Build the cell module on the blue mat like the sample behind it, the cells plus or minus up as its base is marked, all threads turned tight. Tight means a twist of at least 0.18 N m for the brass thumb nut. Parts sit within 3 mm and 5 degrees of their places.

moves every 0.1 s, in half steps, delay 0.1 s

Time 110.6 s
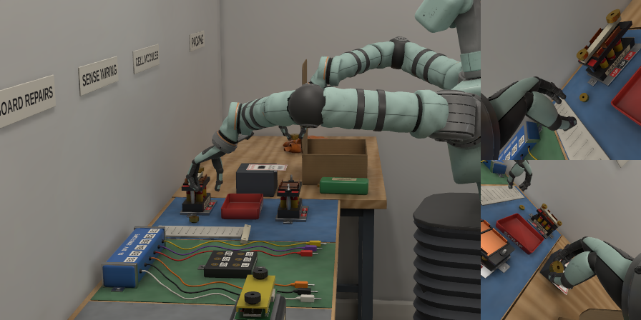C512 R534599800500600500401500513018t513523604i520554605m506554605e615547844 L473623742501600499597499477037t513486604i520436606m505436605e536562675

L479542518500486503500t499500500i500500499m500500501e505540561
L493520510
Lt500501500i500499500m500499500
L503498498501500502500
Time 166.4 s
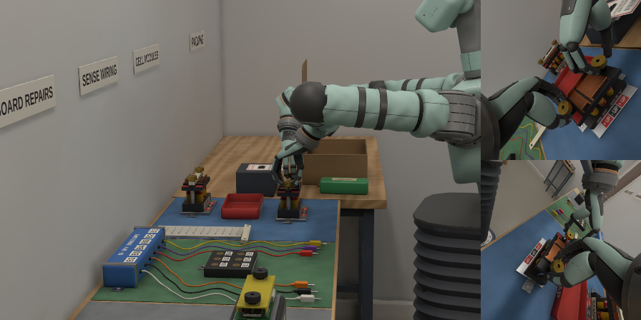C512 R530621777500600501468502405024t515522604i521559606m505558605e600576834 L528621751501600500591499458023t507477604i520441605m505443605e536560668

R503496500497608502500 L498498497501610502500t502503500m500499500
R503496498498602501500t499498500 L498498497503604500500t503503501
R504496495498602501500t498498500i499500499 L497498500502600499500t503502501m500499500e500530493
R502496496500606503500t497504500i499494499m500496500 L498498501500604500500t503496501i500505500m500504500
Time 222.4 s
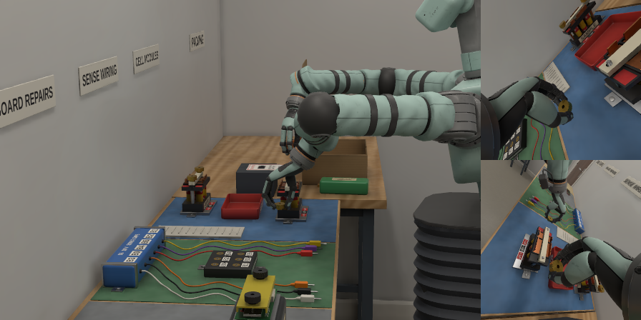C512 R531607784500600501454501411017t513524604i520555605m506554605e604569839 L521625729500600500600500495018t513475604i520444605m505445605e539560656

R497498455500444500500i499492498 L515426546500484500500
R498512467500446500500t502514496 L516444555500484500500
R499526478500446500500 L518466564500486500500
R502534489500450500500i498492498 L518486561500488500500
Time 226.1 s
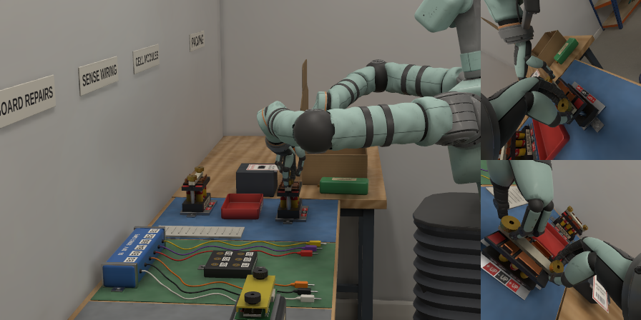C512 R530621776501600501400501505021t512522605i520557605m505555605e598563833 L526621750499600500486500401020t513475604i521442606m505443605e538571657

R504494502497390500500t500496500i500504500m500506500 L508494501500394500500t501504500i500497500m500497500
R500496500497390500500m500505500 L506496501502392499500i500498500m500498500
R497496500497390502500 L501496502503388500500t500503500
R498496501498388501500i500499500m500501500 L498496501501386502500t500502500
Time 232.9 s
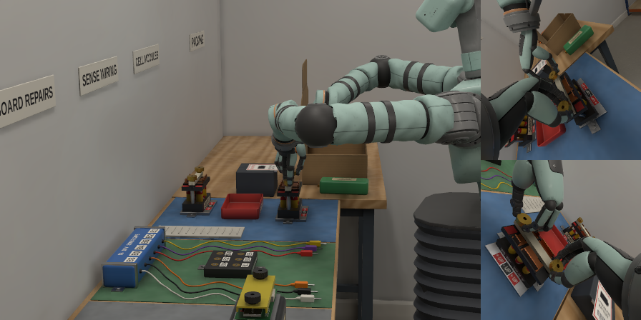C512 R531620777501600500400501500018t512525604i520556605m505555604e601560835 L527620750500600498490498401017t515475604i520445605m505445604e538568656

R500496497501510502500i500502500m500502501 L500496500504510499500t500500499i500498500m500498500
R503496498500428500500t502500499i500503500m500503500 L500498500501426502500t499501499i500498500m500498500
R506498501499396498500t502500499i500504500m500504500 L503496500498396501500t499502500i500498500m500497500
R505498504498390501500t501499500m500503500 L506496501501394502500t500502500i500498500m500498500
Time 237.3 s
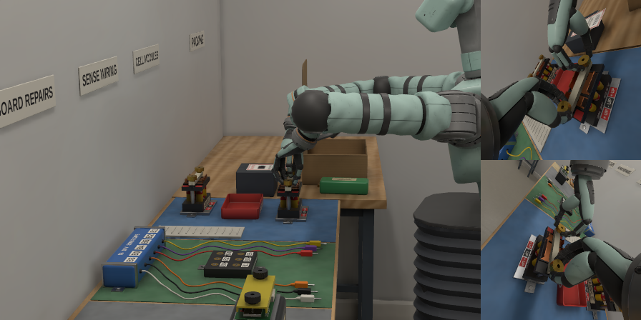C512 R530621777501600501432501427017t513526604i519556605m505554605e603571838 L528621751501600499566498425017t514474603i519445605m505444604e538563660

R503496498498608501500t502518494m500490496 L498496497503610500500t500484495i499510497m500508498
R503496498498606501500t501516495i499492498m500492497 L496498498503608500500t499487496i499508498m500506498e502534489
R500496497500610500500t500508498i499496499m500496499 L497498500502608499500t500494498i499504499m500503499
R499496498501612502500t501500500i500501500m499500500 L498496501502612499500t500499500i499500500m500499500
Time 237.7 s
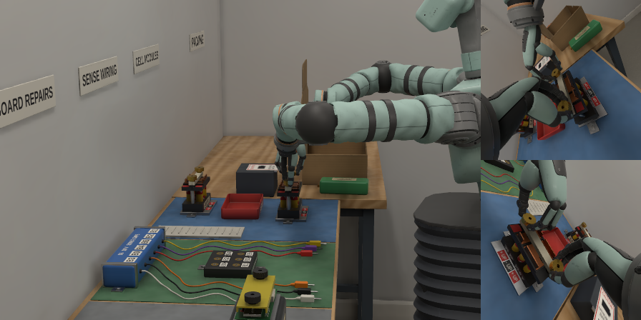C512 R531621777501600500401501490017t513526604i520556605m505554605e602564837 L527620750500600498500498400017t514475604i520445605m506444605e538567656

R499496498501554502500t500499500m500501500 L498496501502556499500t500501500i500499500
R502498499500460500500t501500499i500503500m500502500 L500498500502462499500i500498500m500498500
R506498501499406498500t501500499i500503500m500503500 L503498500500406500500t499501500i500498500m500498500e508468467
R505496504500392500500t501500499i500503500m500503500 L506496501501394502500t500503500i500498500m500497500
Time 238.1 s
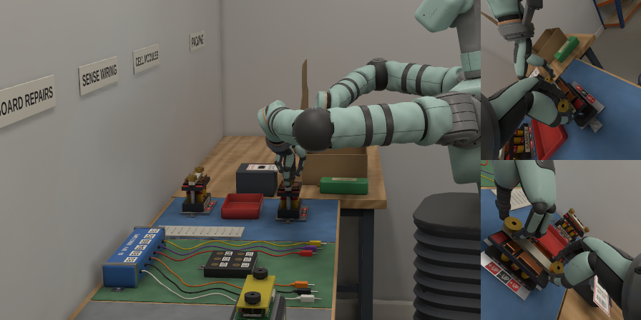C512 R530621776501600500400501501022t513522604i520558605m505556605e599561833 L527621750500600499489499401021t514476604i520442605m506442605e538570658

R502496503498392501500t500499500i500501500m500503500 L506496501501394502500i499498500m500497500
R500496500498394501500 L503496500503394500500t500503500
R498496501498392501500t500498500 L501496502503392500500t499503500i500499500m500499500
R498498501497388500500t500498500m500501500 L501496502500388500500m500501500
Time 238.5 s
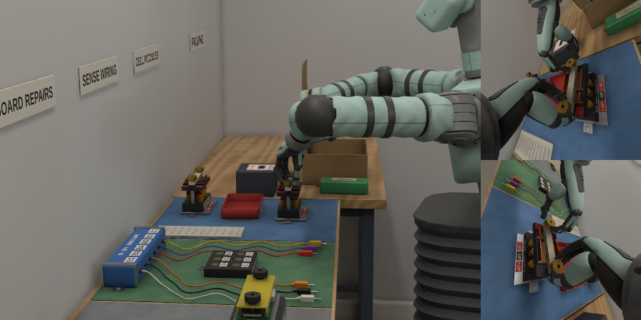C512 R531620777501600502431502428025t513521604i520559605m505559605e604568839 L527621750501600500564499423027t514479604i519440605m506439605e538564658

R502498499497386500500t500502501i500498501m501497501 L500496503498384501500t499497500i501504500m500503500
R503496498497384500500t500502500i500500501m501499500 L500496503498384501500i500505500m500504500
R502494496497398500500t501511498i500496499m500495498 L500494500500398503500m500504501
R504496495498442501500t501519494i499491497m499491496 L502494499500442503500t500499500i500501500m499500500
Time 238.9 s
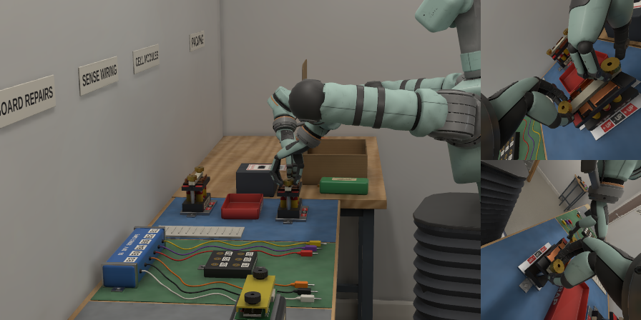C512 R530621777501600500510500400024t513522604i520559606m506558605e595577827 L527621751501600501600499498023t513478604i520444606m506442605e536558676

R505496496t502522492i499488497m499489496 L503496498498482501500t501492498i500503499m500502499
Ri499491498 L504496499t502483495i499507497m500506497
Rt502522492i499491498m500490497 Lt502477491i498511496m500510496
R503496498503516500500 L502496499500514500500t502479492
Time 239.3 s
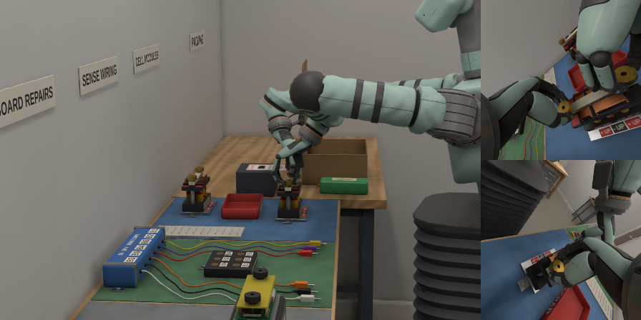C512 R530621777500600499526499403017t514526603i520555605m504555604e591577821 L527621751500600500599500515018t513476604i520445605m505445604e537554684

R503496500503560500500t501520493 L502496499499558498500t503478492i499511497m499509497
R503498500503600500500t501517494i499493498m500492497 L503496498499598498500i499511497e494548408
R503498500500614500500t501513496i499494499m501494498 L502496496500614500500t501481493i499510497m500508497
R503496500500614500500t500510497i499496499m501496499e543456555 L502498496500616500500t500484495i499508498m501507498
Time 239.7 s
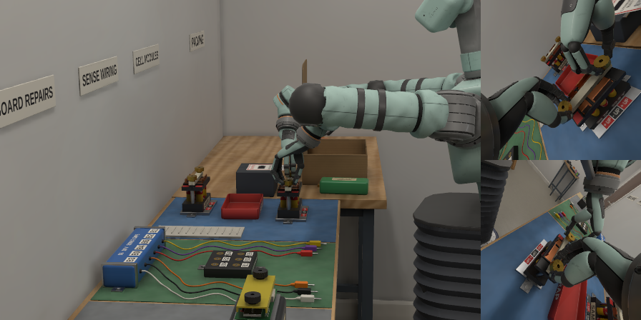C512 R530620777500600501463501407017t513526604i520556605m505555605e600575835 L527621751500600499589499454016t514474604i520446605m504445604e536562667

R503496500500610500500t500507498i499497499m501497499 L500498497502612499500t500488496i499506498m501505498
R503498498500608503500t500505498i499498499m500498499 L500496497502608499500t499492498i499505499m500504499
R503498498498606501500t500504499 L500496497502606499500t499494498i499504499m500503499
R502496499498604501500t500505499 L499498498502606499500t499496499i499503499m500502499
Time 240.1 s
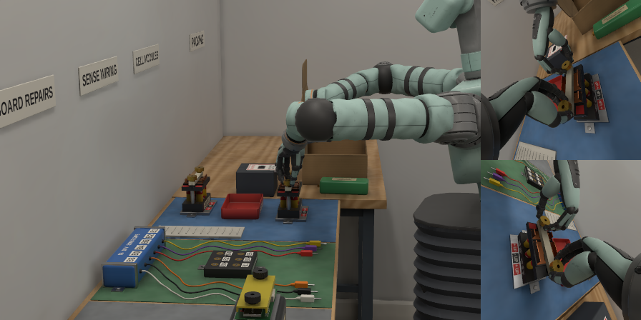C512 R531621777501600501411501455019t513525604i520556605m505556605e604565838 L527621750500600498535498407017t514474604i521445605m505443605e538565657

R500498500500610500500t500502500i500499500m500499500 L500498500502608499500t500498500i500502500m500501500
R500496500500608500500t501500500i500500501m501500500 L500496500502608499500t500499500i501500500m501500500
R500496500501536502500t501499500i500501500m500501500 L501496502503538498500t500501500i500499500m500499500
R502498499500444500500t501499500i500502500m500503500 L501498502502444499500i500498500m500498500
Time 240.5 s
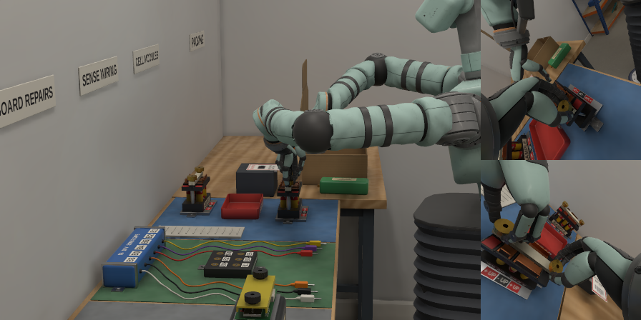C512 R531620777500600500403500526020t512523604i520557605m506556605e597558830 L527620750500600499463499407019t515476604i521444605m505443605e537572660

R504498499499400498500t501499500i500503500m500504501 L504498499498398501500t499502500i499498500m500497500
R504496502498392501500t501499500i500503500m500503500 L506496501501394502500t500503500i499498500m500497500
R502496503498394501500t500497500i500501500m500502500 L504496502503396500500m500499500
R498496501497394500500t500497500i500501500 L503496500502394499500t500503500i500498500
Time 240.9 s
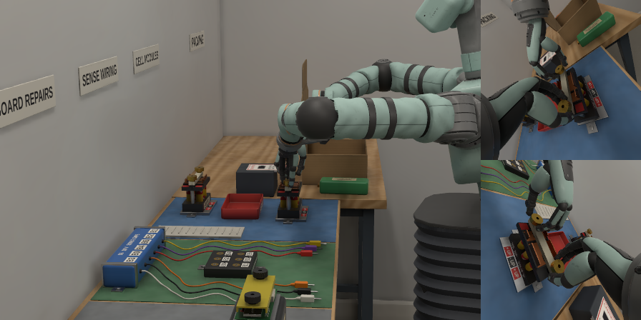C512 R531621777501600502410502457025t513522604i520560605m506559605e602563837 L527621750500600499533499406025t514478604i520441606m505440605e538565656

R496496501496392501500t500497500 L501496502500390500500t499503500
R498496501496388501500 L501496502501386502500
R502496499497386500500t500504500i500495500m500496500 L501496502500384503500t499497501i500505500m500504501
R502496496497384500500 L501496502498384501500
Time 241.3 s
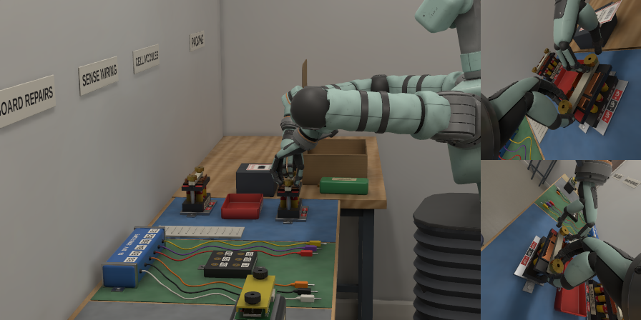C512 R530621777501600501471501404029t513519604i520560605m506560605e600573835 L527621750501600501592499462028t513481604i521440606m505440605e537561666

R502496496498406501500m500496500 L500494500498406501500t500498500i499502500m500502500
R505496496500452503500t500504499i499498499m500499499 L502494499498452501500t500493498i499504499m500503499
R504496499501510502500t501511497i499495498m500496498e502512503 L504496499498508501500t500498500i500501500m500502500
R503496500502568499500t501515495i499494498m499494497 L504496499498566501500t500497500m500501500e493532440
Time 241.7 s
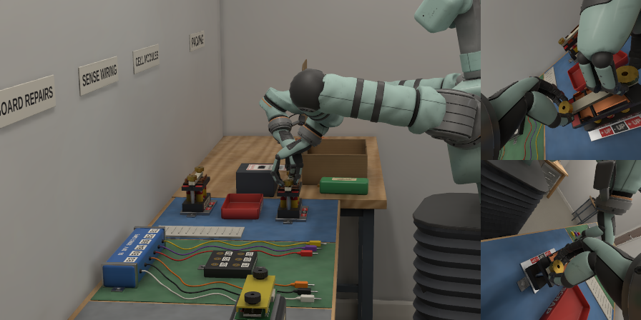C512 R530621777500600499523499403021t513523604i520556605m506556605e591577821 L527621751500600501599500512021t512478604i520445605m505444605e537553684

R503496500502604499500 L504498499499604498500t501495499i500502499m500501499
R503496500503616500500t502516495i499492498m499492498 L503498498500616500500t501490497i499506498m500504498
R503496500501616502500t502517494i498490497m500491497 L502498496500616500500
R503496500500614503500t502520493i498489497m500490497 L500498497500614500500t499494498m500505498
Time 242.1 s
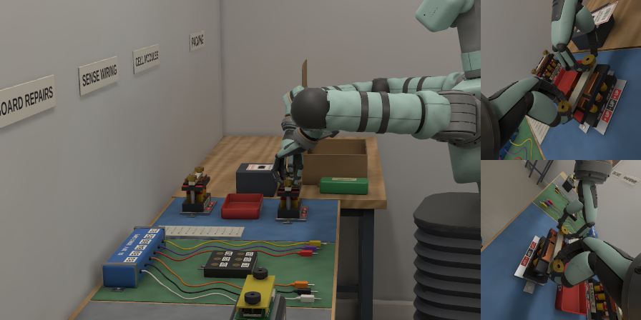C512 R530621777501600502449502414017t513526603i520556605m505556604e601576835 L528621751500600499580499441018t514475604i520445605m505444605e537561666

R503496500498610501500e506454508 L499498498502610499500t499493498i499506499m500507498
R502496499498606501500t501518494i499491498m500491497 L499496498502606499500t499492498i499507499
R502496499500608500500t501512496i499494498m500494498 L497496500502606499500t499494499i499505499m500505499e498546501
R500496500500612500500t500504499i500498499m500498499 L498498501500610497500t500498499i500501499m500501499
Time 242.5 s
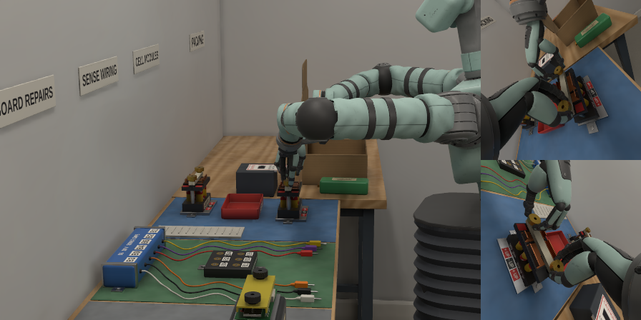C512 R531621777501600500401501490017t513526604i520555605m505556605e601564836 L527621750499600498500498400018t514475604i520446605m505445605e538568656

R499496498501592502500t500499500i500501500m500501500 L500496500502592496500t499500500i500499500m500498500
R500496500500508503500t500499500i500502500m500502500 L500496500503510498500t499501500i500498500m500498500
R503498500499426498500t501500499i500503500m500503500 L503498500500426500500t499502500i500498500m500498500
R505498504499396498500t501500499i500503500m500503500 L506496501498396501500t500503500i500498500m500497500
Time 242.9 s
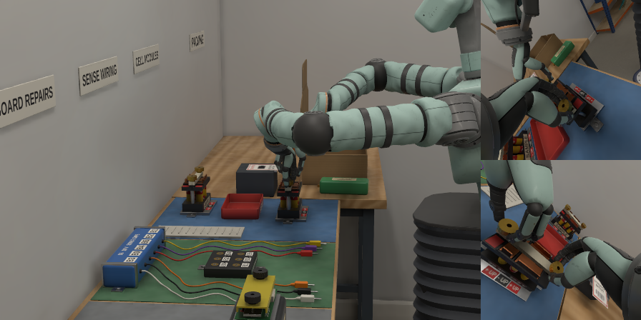C512 R530621776501600501400501501022t514522604i520557605m505557605e600563834 L527621750500600499489499401022t514476604i521442606m505442605e538570657

R504496505498392501500 L506496501502392499500t500503500
R500496503496394501500t499498500 L503496500503394500500
R498496501496394501500 L501496502501394502500t499503500i500499500
R500496500496390501500 L501496502501390502500
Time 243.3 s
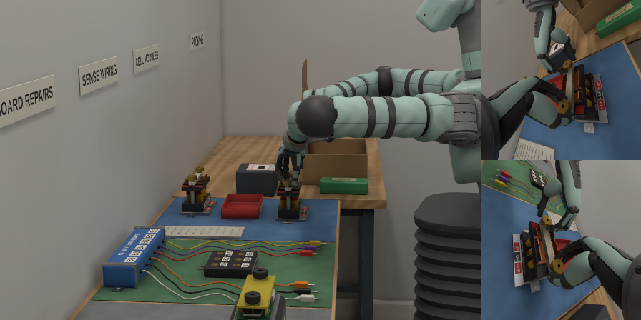C512 R531621777501600501424502435025t513521603i521559605m505559605e604568839 L527621750500600499556499417026t514479604i520441605m505440605e538564657

R500496500497388500500t500499501i499501501m500500501 L502496503500386500500t499500500i500502500m500501500
R502496499498384501500t500503501i499497501m500496501 L502496503500384500500t499496500i499504500m500505500
R502496496498384501500 L501496502498386501500
R502496496498420501500t500503500i500498500m500498500 L500494500498420504500t500499500m500501500
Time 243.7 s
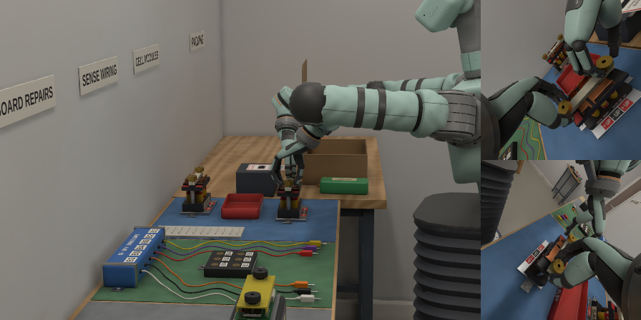C512 R530621777500600500511500401022t513522604i520558606m505557606e593577825 L527621751501600501600499500022t513478604i520444606m505443605e536557679

R503496498498468501500t501510497i500495498m500496498 L502494499497466502500t501492499i500505499m500503499
Rt501512497i500493498m500494498 Lt502482495i499509497m500507497
R504496499503500500500t500509498i500495499m500495499 Lt503476492i499511496m499510496
Rt501512497i499493499m500494498 Lt502481494i499509497m500506498
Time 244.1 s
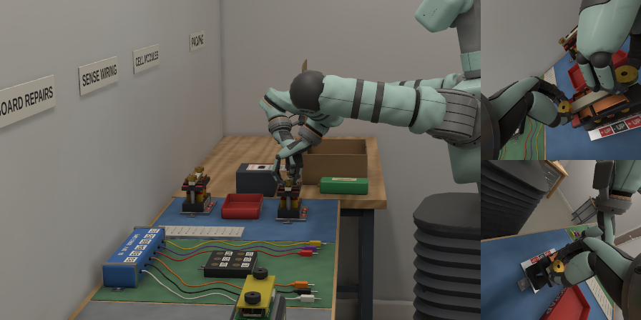C512 R530621777500600499525499403018t513525604i520556605m505555605e591578821 L527621751500600500599500515018t512476604i520446605m505446604e537554684

R503496500502536499500t501514496i499493498 L502496499500534500500t502485495i499508498
R504496502502584499500t501513496m500494498 L503496500500582500500t502487496i499507498m500503499
R504496502501610502500t502509498i499495499m500496499e555486581 L504496499500610500500t502490498i499505499m500502500
R503496500501616502500t502506499i499496499m500497499 L503498498502616499500t502493498i499504499m500501500e506542398
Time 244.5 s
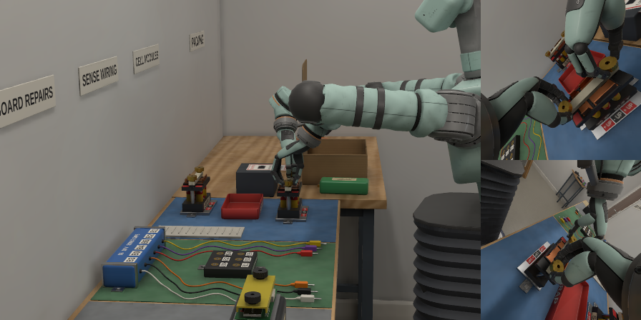C512 R530621777501600501484501401017t512525604i520556605m505555605e595578828 L527621751500600499597499475017t512476604i520445605m505446604e536559676

R503496500498614501500t502504499i499497499m500498499 L503498498502614499500t501496499i499504499m500501500
R504496499498608501500t501503499i499498499 L502498499502610499500t500497499i500504499m500501500
R504496499498606501500i500498500m500499500 L502498499502606499500t500498500m500501500
R504496499498606501500t501502500 L502498499502604499500
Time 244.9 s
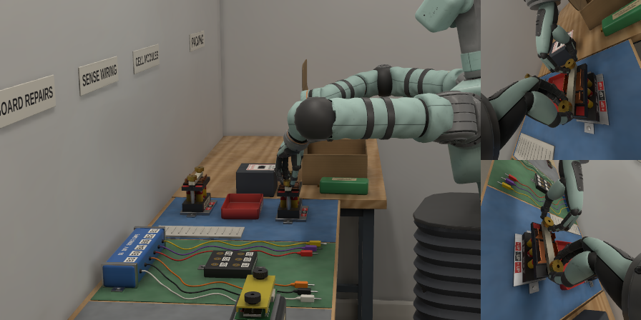C512 R531621777501600501416502446019t513524604i520556605m506555605e603567838 L527621750500600499544499410019t513476604i520444605m505445605e538565657

R503496498501606502500i500499500m500499500 L502498499502606499500t500498500i499503500
R500496497501612502500t500501500m500499500 L500498500502612499500t500499500i499501500m500501500
R499496498501580502500t500499500i499501500m500501500 L503498500502578499500t500501500i500499500m500499500
R502496499500490500500t501499500i500502500m500502500 L503498500502490499500t500502500i500499500m500498500
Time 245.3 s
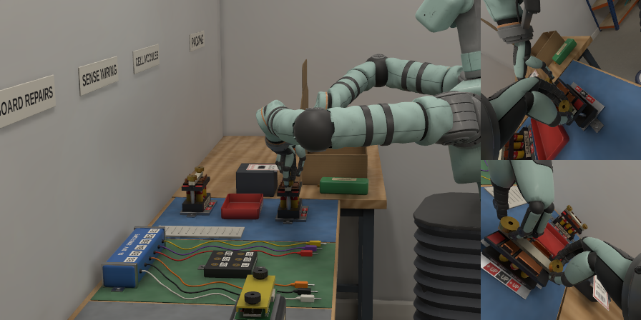C512 R530621777500600500403500523020t511523605i520556605m506555605e598559831 L527621751500600500468500405020t513476605i520443606m505445605e538571659

R504496499500416500500t502499500i500503500m500503500 L504498499500416500500t500502500i500498500m500497500
R507498502500392500500t502499500i500504500m500503500 L504496499498394501500t500503500i500497500m500497500
R504498502500392500500t500498500i500502500m500503500 L506496501500396500500t500503500i500496500m500497500
R500498503498394501500 L504496502501396502500
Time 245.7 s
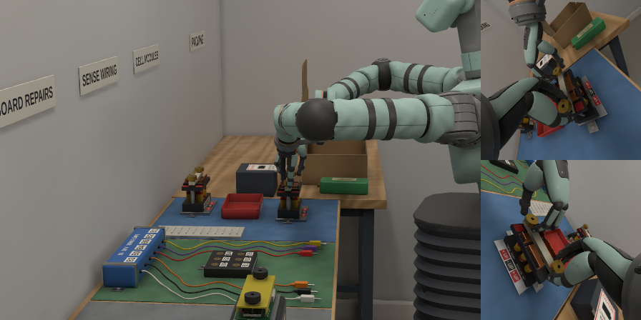C512 R531621777501600501406501467025t513521605i520560605m506559606e602562837 L527621750500600498524498403025t513479605i520441606m505441605e538565656

R497498502497394500500t500498500 L501498502501392502500i500499500
R498496501497390500500 L501496502503388500500
R502496499497386500500t500504500i500497500m500497500 L501496502501386502500t500497500i500504500m500502500
R503496498498384501500t500504499i500498499m500498499 L501496502498384501500i500503500m500501500
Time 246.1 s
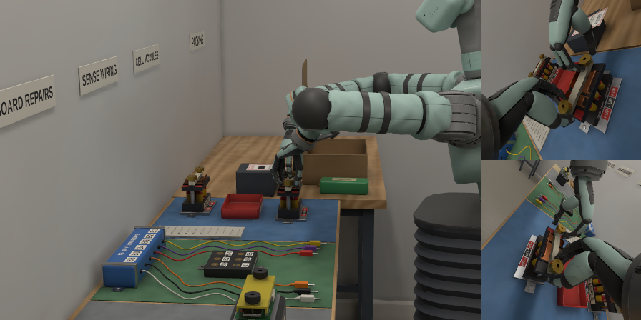C512 R530621777501600501471501404027t513520605i520559605m506559605e599574833 L527621750501600500592499462028t513480605i520440606m505440605e536560669

R502496496498388501500t501512497i499495499m500495498 L501496502498388501500t501489498i499506499m500505499
R502496496498426501500t500501500i500499500m500499500 L500494500498428501500t500498500i500504500m500504500
R503496498500478500500t501508498i500495499m500495499 L502494499498478501500t501492498i499505499m500503499
R504498499503540500500t501517495i499491498m499492498e520516530 L504496499498538501500t502483495i499508498m500506498
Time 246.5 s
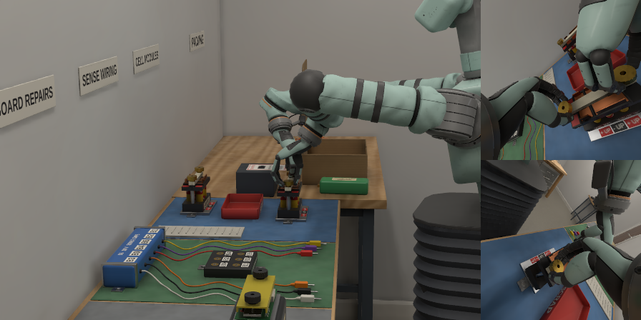C512 R530621777500600499524499403020t513524604i520557605m506557605e591577821 L527621751500600501599500513020t512478605i520445605m505444605e537554684

R503498500503592500500t502524491i499488497m499489496 L504498499499590498500t500499500i500499500m500501500e491544414
R503496500503614500500t502522492i498490497 L503496498499612498500i500499500m500500501
R503498500501616502500t502519493 L502496496500616500500
R502498499500614500500t502516495i498491498m500492497 L499498496500616500500
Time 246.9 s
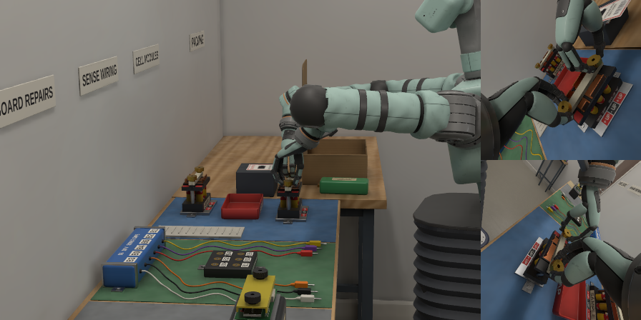C512 R530621777501600501459502409016t513527604i520556605m505555605e599577833 L528621751501600499587499451021t513477605i520444605m505443606e536560669

R502496499498612501500t501512496i499493498m500494498 L500500497500614500500m500502500
R502498499498608501500t501509497i499495499m501496499 L500498500502610499500
R502498499498606501500t500506498i499497499m501498499 L499498498502608499500e502534489
R502496499500610500500t500503500i499498500m500499500 L498498501502608499500t500505500i500497500m501496500
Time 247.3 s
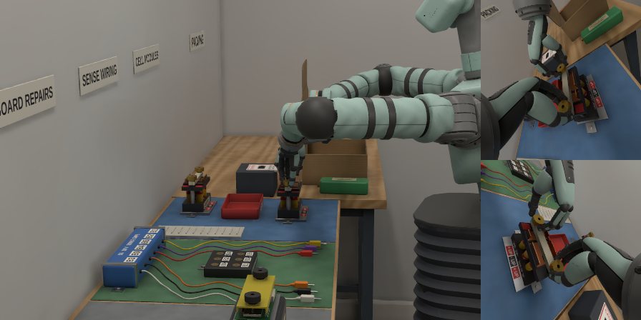C512 R531621777501600500405501470018t513525604i520556605m505555605e603566838 L527621750500600498520498402021t512477605i520443606m505444606e538565656

R500496500500612500500t500501500i500499500m499500500 L501498502502612499500m501495499
R500496500501554502500t501500500i500501500m499501500 L503496500503554498500i500497499m501495499
R502498499501460502500t502500500i500502500m500502500 L503496500502460499500m500496500
R504498499500406500500t502500500i500504500m500503500 L504496499500404500500i500499500m500499500
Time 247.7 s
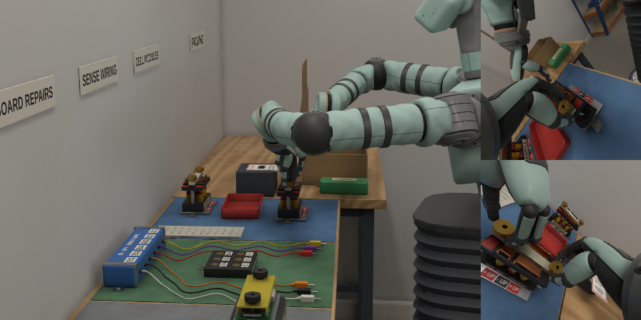C512 R530621776500600500402500519021t511522605i520556605m505556605e597561830 L527621750500600499471499404029t512482605i520440605m506439605e537573660

R506498501499392498500t502499500i500504500m500504500 L506496501501394502500e506464481
R502496503497392500500t501498500i500502500 L506496501501394502500
R498496504496392501500t500497500 L501496502502392499500
R497496502496388501500t500497500 L501496502502388499500
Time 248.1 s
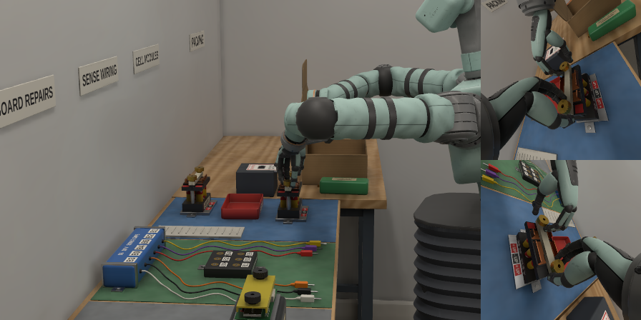C512 R531621777501600502418502443026t513521605i520560605m505560605e603567838 L527621750500600499548499412030t512482605i520439605m506439605e538565656

R499496498497386500500 L501498502501384502500
R502498499497384500500t500503500i500496500m501497500 L500496503500384503500t500495500i500504500m500504500
R503498498497384502500t500504500m501496500 L501494502498384501500i500505500m500505500
R502496496497402502500i500496500 L500494500498402501500i500505500
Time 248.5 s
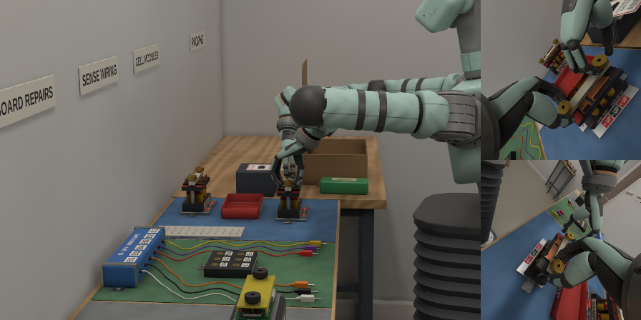C512 R530621777501600500491501400025t513521605i520559605m505559605e598576831 L527621751501600501598499480026t512480605i520441605m506440605e536561671

R503496498500448500500t500504499i500499500m500499500 L502494499498448504500t501495499i500502500
Rt501511497i499496499m500497499 L502496499498484501500t502487496i499505498m499505498
R504496499503498500500t501515495i499494498m499495498 L503496500t503479493i499509497m499508497
Rt501509497i499497499m500497499 Lt502481494i499507498
